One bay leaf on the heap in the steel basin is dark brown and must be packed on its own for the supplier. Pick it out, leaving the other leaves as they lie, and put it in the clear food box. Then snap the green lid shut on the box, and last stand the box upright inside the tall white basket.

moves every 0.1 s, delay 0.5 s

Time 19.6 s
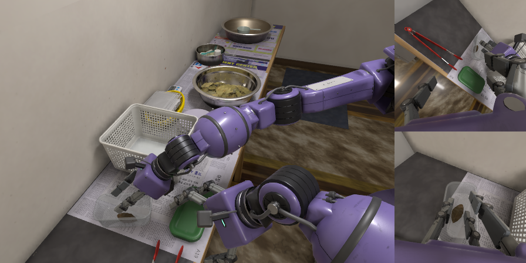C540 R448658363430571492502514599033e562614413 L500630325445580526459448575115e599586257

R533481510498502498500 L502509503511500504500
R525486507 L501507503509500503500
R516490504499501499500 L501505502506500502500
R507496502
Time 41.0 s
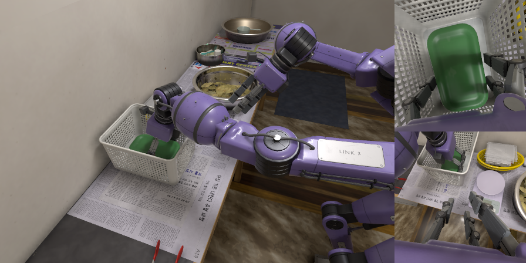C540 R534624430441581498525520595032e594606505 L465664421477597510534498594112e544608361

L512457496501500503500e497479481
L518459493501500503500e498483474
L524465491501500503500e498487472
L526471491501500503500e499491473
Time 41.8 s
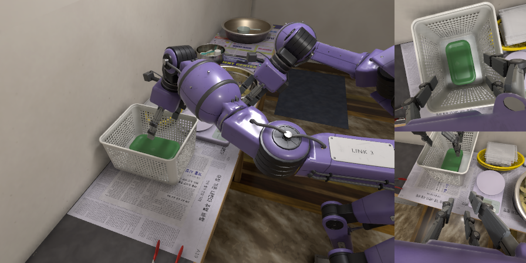C540 R534624430441581498525520595033e594606505 L471632418468594511533500594112e542595348

hold
L500500501
hold
hold
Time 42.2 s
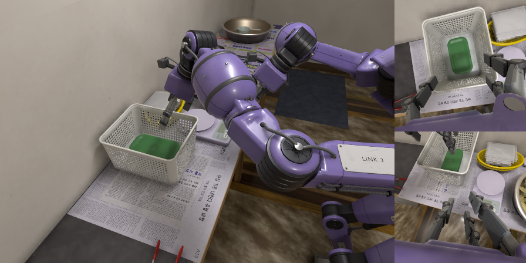C540 R534624430441581498525520595033e594606505 L481622415464592512533500594112e542592338

hold
hold
hold
hold
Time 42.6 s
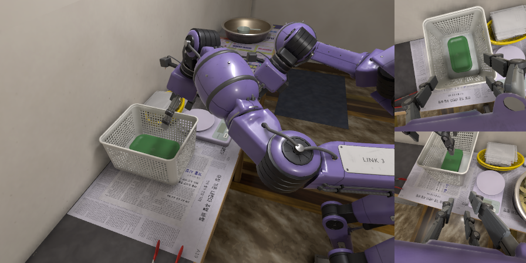C540 R534624430441581498525520595033e594606505 L481621415464593512533500595112e542592337

hold
hold
hold
hold
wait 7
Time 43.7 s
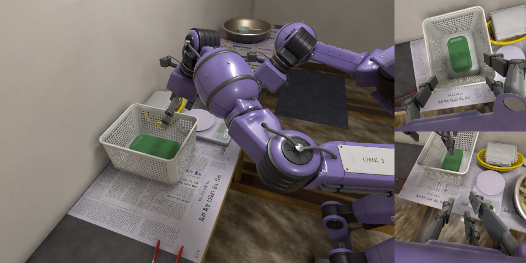C540 R534624430441581498525520595033e594606505 L481621415464593512533500594112e542592337

done
